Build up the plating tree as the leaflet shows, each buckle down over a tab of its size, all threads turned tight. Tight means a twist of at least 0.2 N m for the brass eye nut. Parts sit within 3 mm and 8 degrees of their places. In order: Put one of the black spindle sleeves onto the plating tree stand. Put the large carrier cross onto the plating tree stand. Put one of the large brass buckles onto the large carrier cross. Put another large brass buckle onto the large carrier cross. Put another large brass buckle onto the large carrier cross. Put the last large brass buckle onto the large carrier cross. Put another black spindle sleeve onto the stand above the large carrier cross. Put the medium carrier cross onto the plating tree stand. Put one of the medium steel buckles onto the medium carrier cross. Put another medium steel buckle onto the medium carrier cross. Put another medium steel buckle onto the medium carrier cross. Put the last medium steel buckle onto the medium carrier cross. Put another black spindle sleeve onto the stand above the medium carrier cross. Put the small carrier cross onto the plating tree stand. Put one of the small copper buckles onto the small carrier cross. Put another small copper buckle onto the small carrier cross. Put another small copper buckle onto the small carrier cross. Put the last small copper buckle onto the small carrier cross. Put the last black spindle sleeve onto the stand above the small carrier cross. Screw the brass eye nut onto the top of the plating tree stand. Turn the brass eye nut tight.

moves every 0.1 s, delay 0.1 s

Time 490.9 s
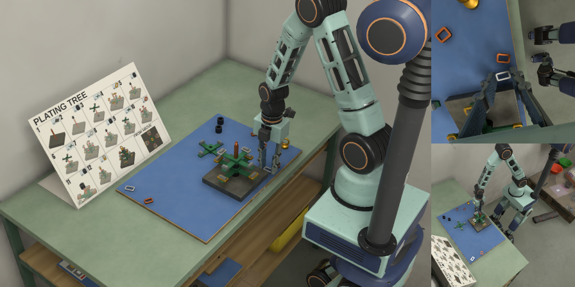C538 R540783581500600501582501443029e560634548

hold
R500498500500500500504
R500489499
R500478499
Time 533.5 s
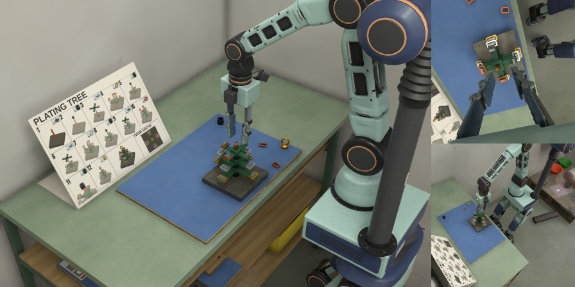C538 R517741568499600501574502433038e574621521

R539521524500506499500
R537525523500506499500
R534529522500507499500
R531534519500507500500
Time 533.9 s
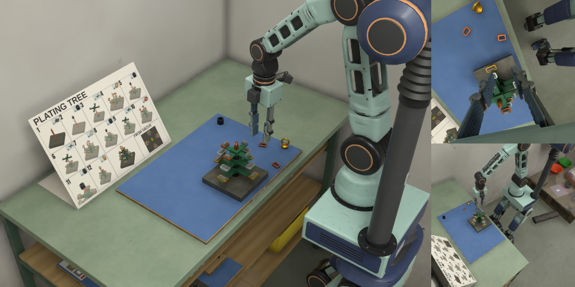C538 R534749579499600501567501426038e575622525

R525539516501507500500
R519542512501506499500
R513540508501504499500
R506531504501502500500
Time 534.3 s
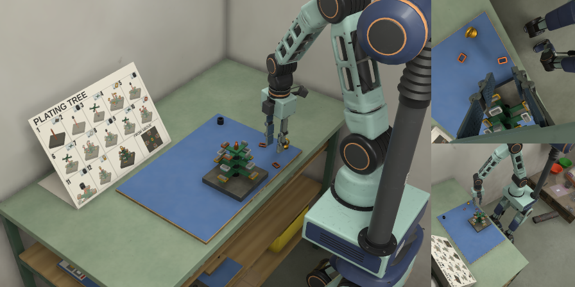C538 R545763585499600501560501420038e568627537

R502519501
hold
R500501500
hold
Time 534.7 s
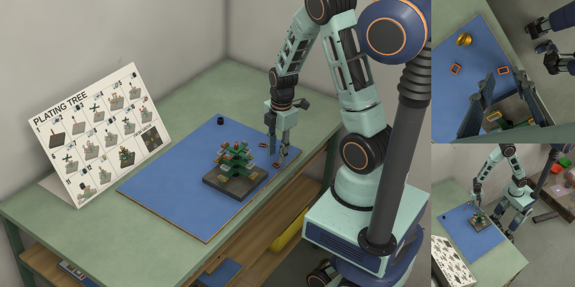C538 R547775587500600501558501419038e565630544

hold
R500506500500501500500
R501513500
R500516500
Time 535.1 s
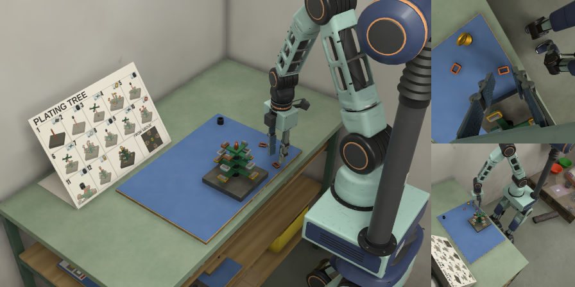C538 R547776587500600501558501418038e564631544

R500514500
R500511500
R500507500
R500503500
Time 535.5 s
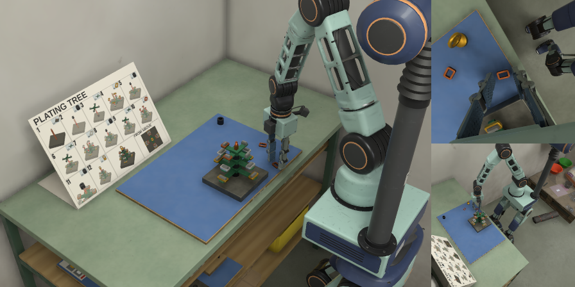C538 R547782587500600501557501418038e562634549

R500501500
hold
hold
R500500500500500500480
hold
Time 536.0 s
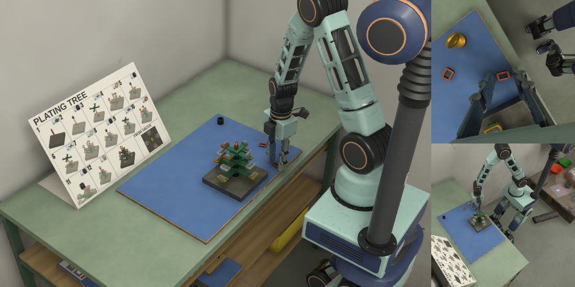C538 R547783587500600501557501418038e561635550

hold
hold
hold
hold
